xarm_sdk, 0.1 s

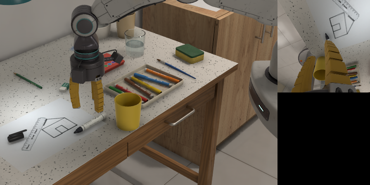R 624 24 95, -1 0 -100, 62 -79 -1, 53. Camera 565 1096 778, -6 -85 -52, -100 6 1
arm.set_servo_cartesian([623.8, 24.1, 95.1, -179.6, 0.7, 38.2])
arm.set_gripper_position(446)

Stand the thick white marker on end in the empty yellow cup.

arm.set_servo_cartesian([648.8, 10.8, 63.5, -179.9, 0.3, 45.2])
arm.set_gripper_position(438)
